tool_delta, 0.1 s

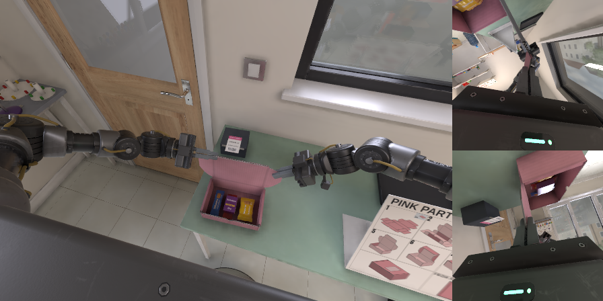R 175 595 347, -78 61 12, -22 -10 -97, 2. L -39 534 381, 98 14 -12, 18 -60 78, 2. Base. Camera 1621, 0 80 60, 100 0 0

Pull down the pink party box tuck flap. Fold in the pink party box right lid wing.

R500499501500500501498 L504487502492499548498 B500500500
